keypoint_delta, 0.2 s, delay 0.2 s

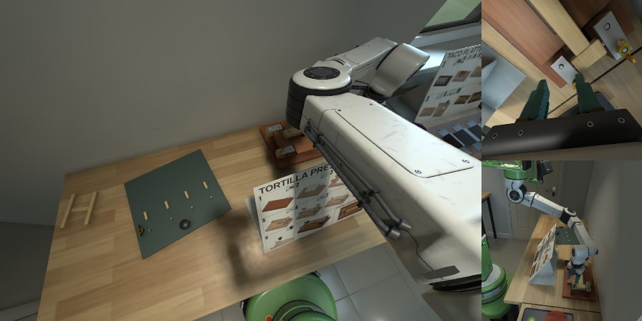R 413 481 404, -1 100 0, 26 0 97, 44. Base. Head -17 63. Camera 620, 0 89 45, 100 0 0

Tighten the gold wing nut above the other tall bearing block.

R523500520502500513495500486 B500500500 E500500
